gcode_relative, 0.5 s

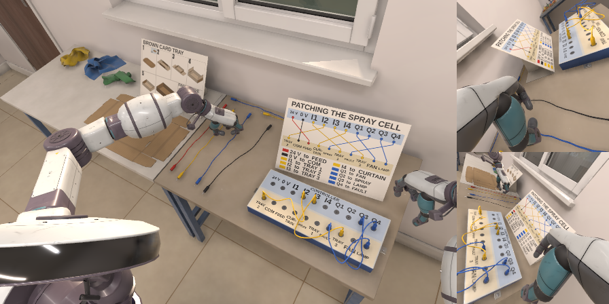R 737 -403 227, -6 3 -100, 71 70 -2, 49, tips 22 11 153, 21 106 155, 9 54 92. L 822 290 104, 11 8 -99, -56 83 0, 10, tips 24 -37 133, 26 -80 135, 8 -55 93. Base. Camera 165 -299 1084, 46 43 -78, 54 -83 -14

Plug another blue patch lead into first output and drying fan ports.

T1 G91 G1 X0.0 Y0.0 Z0.0 A0.0 B0.0 C0.0 S49.2
T2 G91 G1 X6.0 Y27.1 Z-28.3 A0.0 B0.0 C0.0 S9.9
